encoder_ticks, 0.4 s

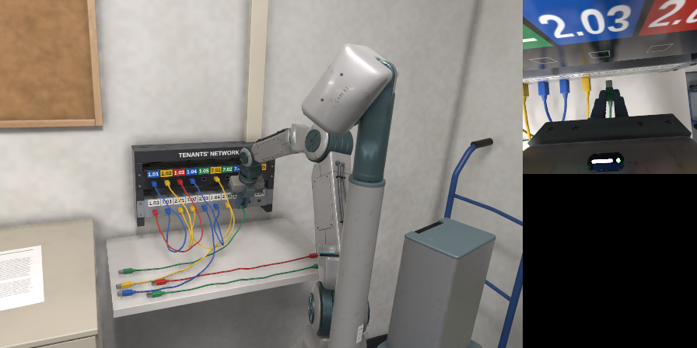R joints 38 28 30 91 -23 42 17, 655 -169 132, 40 -12 -91, -29 -96 0, 13. Torso joints 373. Base. Camera -416 627 660, 74 -61 -30, -62 -78 5
2478,2361,2395,3082,1791,2524,2247,13,373,0,0,2048

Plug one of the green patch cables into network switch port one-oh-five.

2465,2382,2388,3048,1783,2535,2247,0,373,0,0,2048
